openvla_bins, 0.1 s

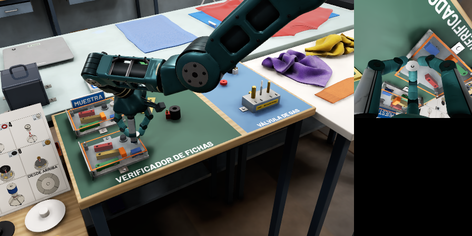R -123 46 905, 2 80 60, -81 36 -46, 21, tips 0 -20 152, 16 9 151, -16 9 152. Base. Camera 1479, -6 -81 -58

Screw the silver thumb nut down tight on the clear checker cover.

128 127 128 130 162 154 12 128 128 128 128 128 128 128 128 128 128 128 128
